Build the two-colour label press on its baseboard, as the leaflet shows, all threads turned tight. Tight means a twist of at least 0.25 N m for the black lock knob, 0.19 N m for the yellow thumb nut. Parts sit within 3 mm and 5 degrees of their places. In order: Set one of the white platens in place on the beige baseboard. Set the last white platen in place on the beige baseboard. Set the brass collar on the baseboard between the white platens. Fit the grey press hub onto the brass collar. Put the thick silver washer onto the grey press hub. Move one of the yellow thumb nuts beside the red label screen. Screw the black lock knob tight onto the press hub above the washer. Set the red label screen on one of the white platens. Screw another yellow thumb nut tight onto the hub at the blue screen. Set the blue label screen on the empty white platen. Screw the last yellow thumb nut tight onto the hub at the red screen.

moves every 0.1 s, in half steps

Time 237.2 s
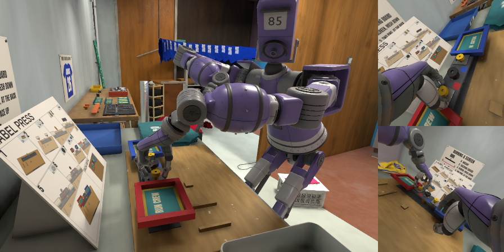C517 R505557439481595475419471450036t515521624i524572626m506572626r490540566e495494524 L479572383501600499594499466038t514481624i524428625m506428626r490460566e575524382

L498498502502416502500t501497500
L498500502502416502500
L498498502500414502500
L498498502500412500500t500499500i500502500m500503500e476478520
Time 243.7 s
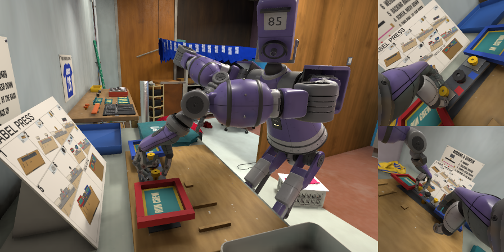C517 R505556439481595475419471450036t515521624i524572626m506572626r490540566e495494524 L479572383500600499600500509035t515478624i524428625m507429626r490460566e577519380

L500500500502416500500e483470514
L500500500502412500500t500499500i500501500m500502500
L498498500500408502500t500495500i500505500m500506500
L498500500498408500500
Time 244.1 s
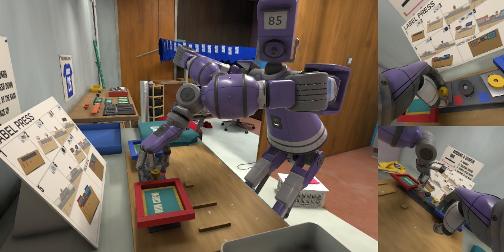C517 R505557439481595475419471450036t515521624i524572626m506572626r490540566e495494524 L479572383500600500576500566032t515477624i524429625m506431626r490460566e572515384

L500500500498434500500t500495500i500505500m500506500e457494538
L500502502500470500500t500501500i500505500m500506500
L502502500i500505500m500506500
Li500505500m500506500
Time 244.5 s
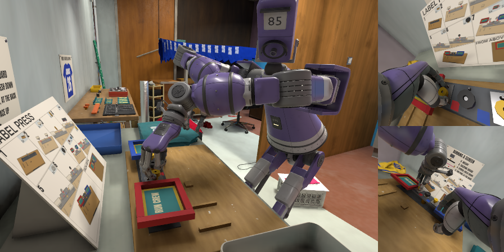C517 R505556439481595475419471450036t515521624i524572626m506572626r490540566e495494524 L479572383499600500553501585023t515475624i524436625m507438626r490460566e567514389

Li500505500m500506500
L500502502i500505500m500501499
L500502502500510500500t500497500i500501500m500503499
L500502502500524500500t501486497i499505498m499507496r500500499
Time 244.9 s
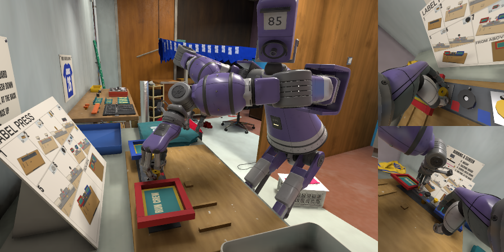C517 R505557439481595475419471450036t515521624i524572626m506572626r490540566e495494524 L479572383499600499553501585021t515476624i524439626m507440626r490460566e567514389

L500502502502534500500t502476493i498510496m499513495r500500497
L500502502502536500500t503473491i498514495m499514493
L500500500500536500500t501482494i498510496m500510495r500500497
L500500500500536500500t499482495m500509496r500500497
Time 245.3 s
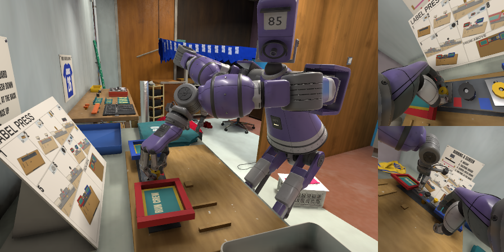C517 R505557439481595475419471450036t515521624i524572626m506572626r490540566e495494524 L479572383500600500574501567016t518472624i524440625m506442625r490460563e572515384

L498500500500536500500t498480494i498511496m499510495e519502486
L498500502500536500500t498477493i498512496m499511495r500500497
L500500500500536500500t498474491i498514495m499512494r500499497
L500500500500534500500
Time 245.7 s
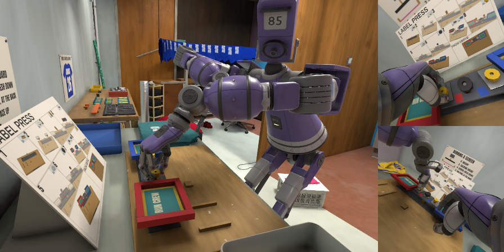C517 R505557439481595475419471450036t515521624i524572626m506572626r490540566e495494524 L479572383500600500589501546016t518472624i524440625m505443625r490459559e575516382

L500500500500534500500t497475491m500512494r500499498
L500500500502536500500r500499498
L500500498502536500500e507506494
L500500498500534500500t495475491r500499499
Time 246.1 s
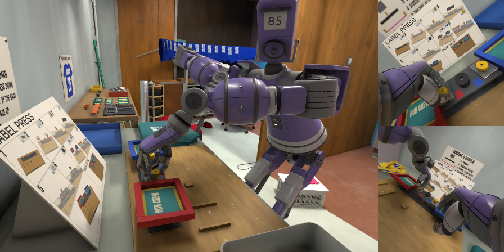C517 R505557439481595475419471450036t515521624i524572626m506572626r490540566e495494524 L479572383500600500597500525015t519471624i524440625m505443625r490458557e577518380

L500500500498526500500
hold
L500500500500504500500
Lt493475490
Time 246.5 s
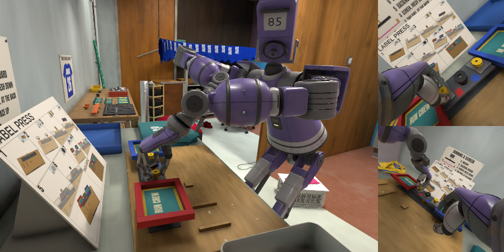C517 R505556439481595475419471450036t515521624i524572626m506572626r490540566e495494524 L479572383499600500599501511015t519472624i524440625m505444625r490457556e577518380

hold
Lt492475490
L500500500500510500500
L500500498500520500500
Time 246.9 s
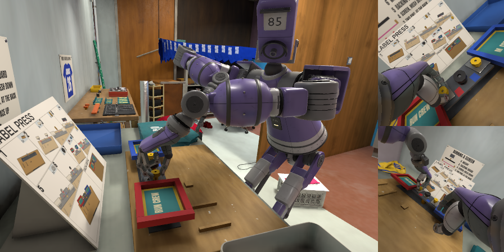C517 R505557439481595475419471450036t515521624i524572626m506572626r490540566e495494524 L479572383500600500600500509015t519472624i524440625m505444625r490457556e577519380

L500500498500528500500t491475490i497513495
L500500498500530500500
L500500498500530500500t490475490
L500500498500528500500
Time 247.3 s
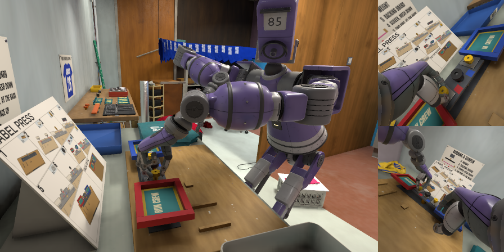C517 R505557439481595475419471450036t515521624i524572626m506572626r490540566e495494524 L479572383500600500599500489015t519472624i523439625m505444625r490457556e577522381

L500500498500520500500t489475490i498514495m500510495
hold
L500500498500504500500t488475490
hold
hold
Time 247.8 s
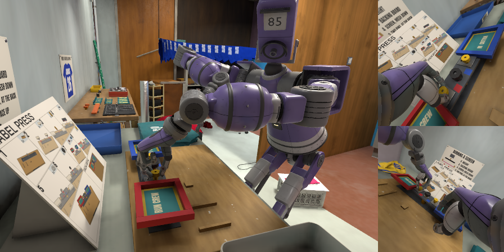C517 R505556439481595475419471450036t515521624i524572626m506572626r490540566e495494524 L479572383500600500598501480015t519471624i524439625m505444625r490457556e576523381

L500500498500516500500
L500500498500526500500
L500500498500522500500
hold
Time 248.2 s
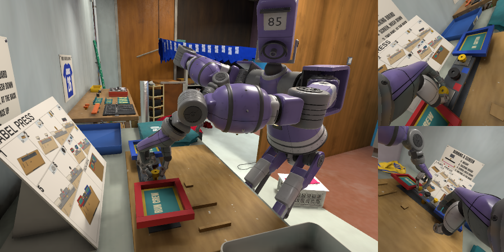C517 R505557439481595475419471450036t515521624i524572626m506572626r490540566e495494524 L479572383500600501595501469015t519471624i524439625m505444625r490457556e574524383

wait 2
Lt494487497i499507498m501505498
Lt501500500i500501500m500501500
Lt500501500i500499500m500499500
Lt498501500i500499500m499498500
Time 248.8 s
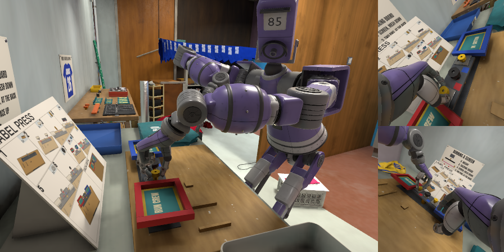C517 R505557439481595475419471450036t515521624i524572626m506572626r490540566e495494524 L478572383499600500595501468018t522473624i524437626m505443625r490457556e574524383

Lt497502500i500498500m500497500
Lt498502500i500498500m500497500
Lt497508500i500491499m500486500r500501504
Lt497507500m501484500r500501505
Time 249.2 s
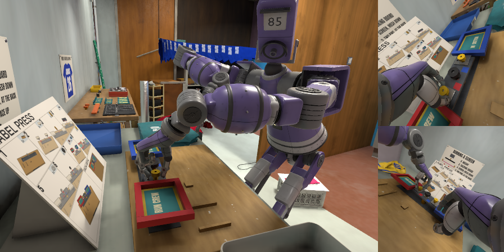C517 R505557439481595475419471450036t515521624i524572626m506572626r490540566e495494524 L479572383500600500595501468025t519476624i524434626m505438625r490458557e574524383

Lt497503500i500494500m501489500r500501505
Lt498499500m501497500r500501505
L500498500t498498500m501501500r500501505
Le498488500
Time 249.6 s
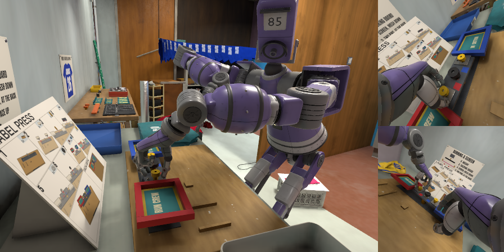C517 R505557439481595475419471450036t515521624i524572626m506572626r490540566e495494524 L479572383500600500595501468037t516479624i524428626m506428625r490459564e574524383

L500496500t499499500
hold
hold
hold
L502480491500494502500t500503500i499497500m500497500
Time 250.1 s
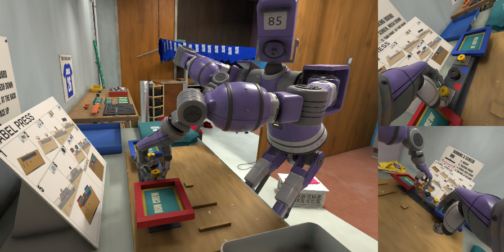C517 R505557439481595475419471450036t515521624i524572626m506572626r490540566e495494524 L479572383500600500595500468035t515478624i524428626m506428625r490459566e574523383

L506464482499488504500t500509500i499492500m500491500
L511472465500480508500t500512500i500488500m500488500
L516492450501472512500
L517500439501466514500
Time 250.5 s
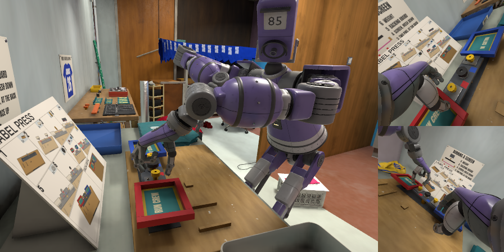C517 R505557439481595475419471450036t515521624i524572626m506572626r490540566e495494524 L480567376494600500598506481057t515489624i524417626m506417625r490459566e580521379

L517500439499464515500
L518500441499466515500
L518500443499466515500
L518502443501466514500
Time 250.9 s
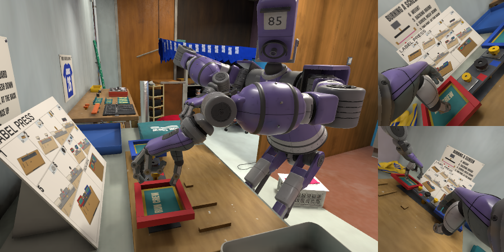C517 R505557439481595475419471450036t515521624i524572626m506572626r490540566e495494524 L483567365485599497599515503060t515490624i524416626m506416625r490459566e589521374

L518502441501466514500
L516502450501470512500e527494490
L512504461500476510500
L505512476499486506500
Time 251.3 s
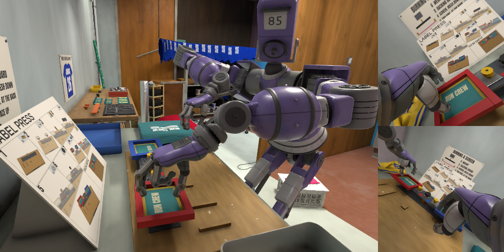C517 R505556439481595475419471450036t515521624i524572626m506572626r490540566e495494524 L487567352476597493593525528060t515490624i524416626m506416625r490459566e595520371

L502528491
L502528500
L504522501
L509512502
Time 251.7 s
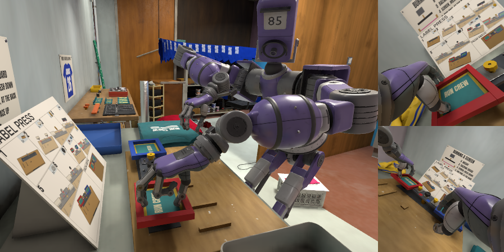C517 R505557439481595475419471450036t515521624i524572626m506572626r490540566e495494524 L487572351475597492592526530060t515490624i524416626m506416625r490459566e595523371

L511504504
L513500503
L513500503
Lt500503500
